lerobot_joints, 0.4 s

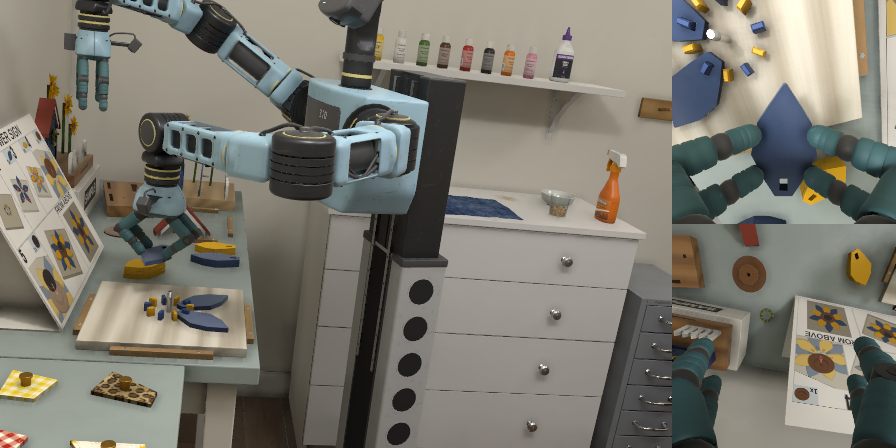R joints 127 23 -115 63 -56 98 126, 545 -162 1152, 0 0 -100, 0 100 0, 112, tips 19 -66 131, 19 66 131, -19 66 131, -19 -66 131. L joints 88 45 -91 109 -92 88 37, 445 144 926, 1 -1 -100, 88 -47 1, 31, tips 19 23 110, 19 -23 110, -19 -23 110, -19 23 110. Torso joints 676. Base. Camera 632 1396 1355, -37 -89 -26, -93 35 12
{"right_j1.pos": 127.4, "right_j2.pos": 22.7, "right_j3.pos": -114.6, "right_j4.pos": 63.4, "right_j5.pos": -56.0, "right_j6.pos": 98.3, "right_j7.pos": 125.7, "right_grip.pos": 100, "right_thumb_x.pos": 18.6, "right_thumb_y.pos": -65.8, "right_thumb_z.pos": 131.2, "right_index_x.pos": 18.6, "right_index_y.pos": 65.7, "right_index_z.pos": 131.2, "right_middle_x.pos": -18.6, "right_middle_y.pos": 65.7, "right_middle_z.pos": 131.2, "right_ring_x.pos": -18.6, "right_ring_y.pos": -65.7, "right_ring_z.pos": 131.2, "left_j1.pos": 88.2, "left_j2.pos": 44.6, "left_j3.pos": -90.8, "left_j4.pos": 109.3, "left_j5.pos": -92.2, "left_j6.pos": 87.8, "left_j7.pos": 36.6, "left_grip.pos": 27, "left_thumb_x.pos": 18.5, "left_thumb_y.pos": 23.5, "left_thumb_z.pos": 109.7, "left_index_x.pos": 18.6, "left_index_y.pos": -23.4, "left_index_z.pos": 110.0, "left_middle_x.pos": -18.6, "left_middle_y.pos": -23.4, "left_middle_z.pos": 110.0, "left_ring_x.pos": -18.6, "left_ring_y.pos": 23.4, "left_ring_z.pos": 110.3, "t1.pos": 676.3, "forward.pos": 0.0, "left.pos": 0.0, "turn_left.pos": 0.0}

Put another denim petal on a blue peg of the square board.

{"right_j1.pos": 127.4, "right_j2.pos": 22.6, "right_j3.pos": -114.6, "right_j4.pos": 63.4, "right_j5.pos": -56.0, "right_j6.pos": 98.3, "right_j7.pos": 125.7, "right_grip.pos": 100, "right_thumb_x.pos": 18.6, "right_thumb_y.pos": -65.8, "right_thumb_z.pos": 131.2, "right_index_x.pos": 18.6, "right_index_y.pos": 65.7, "right_index_z.pos": 131.2, "right_middle_x.pos": -18.6, "right_middle_y.pos": 65.7, "right_middle_z.pos": 131.2, "right_ring_x.pos": -18.6, "right_ring_y.pos": -65.7, "right_ring_z.pos": 131.2, "left_j1.pos": 86.8, "left_j2.pos": 60.9, "left_j3.pos": -90.4, "left_j4.pos": 106.8, "left_j5.pos": -92.5, "left_j6.pos": 87.3, "left_j7.pos": 16.8, "left_grip.pos": 14, "left_thumb_x.pos": 18.6, "left_thumb_y.pos": 17.1, "left_thumb_z.pos": 106.7, "left_index_x.pos": 18.6, "left_index_y.pos": -14.3, "left_index_z.pos": 105.3, "left_middle_x.pos": -18.6, "left_middle_y.pos": -15.0, "left_middle_z.pos": 105.5, "left_ring_x.pos": -18.6, "left_ring_y.pos": 14.7, "left_ring_z.pos": 105.7, "t1.pos": 676.3, "forward.pos": 0.0, "left.pos": 0.0, "turn_left.pos": 0.0}
